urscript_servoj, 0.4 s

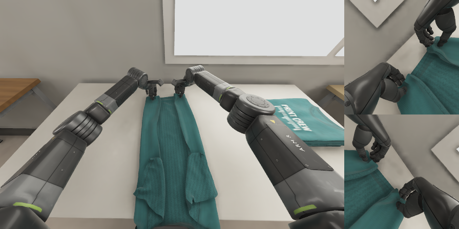R joints 86 4 -82 31 79 -49 -1, 730 -47 824, 0 0 -100, 89 47 0, 10, tips 15 34 123, 22 59 125, 5 60 125, -14 64 123, -29 65 111. L joints 75 15 -58 53 47 -63 20, 711 118 822, -2 0 -100, -98 21 2, 10, tips 15 -36 123, 22 -60 127, 3 -61 126, -14 -61 123, -30 -65 111. Torso joints 226. Base. Head 0 42. Camera 131 0 1310, 67 0 -75, 0 -100 0
servoj([1.5062, 0.0745, -1.4237, 0.5478, 1.3783, -0.8489, -0.0201]) # right
rq_move(228) # right
set_thumb([0.015, 0.034, 0.123]) # right
set_index([0.022, 0.059, 0.125]) # right
set_middle([0.005, 0.060, 0.125]) # right
set_ring([-0.014, 0.064, 0.123]) # right
set_little([-0.029, 0.065, 0.111]) # right
servoj([1.3107, 0.2634, -1.0196, 0.9240, 0.8166, -1.0937, 0.3553]) # left
rq_move(229) # left
set_thumb([0.015, -0.036, 0.123]) # left
set_index([0.022, -0.060, 0.127]) # left
set_middle([0.003, -0.061, 0.126]) # left
set_ring([-0.014, -0.061, 0.123]) # left
set_little([-0.030, -0.065, 0.111]) # left
set_torso([0.226])
set_base([0.000, 0.000, 0.0000])
set_head([-0.0016, 0.7340])

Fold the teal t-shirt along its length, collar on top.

rq_move(156) # right
set_thumb([0.015, 0.020, 0.125]) # right
set_index([0.021, 0.073, 0.126]) # right
set_middle([0.004, 0.073, 0.125]) # right
set_ring([-0.012, 0.072, 0.122]) # right
set_little([-0.028, 0.075, 0.109]) # right
rq_move(157) # left
set_thumb([0.015, -0.021, 0.124]) # left
set_index([0.021, -0.072, 0.126]) # left
set_middle([0.004, -0.073, 0.125]) # left
set_ring([-0.012, -0.073, 0.122]) # left
set_little([-0.028, -0.075, 0.109]) # left
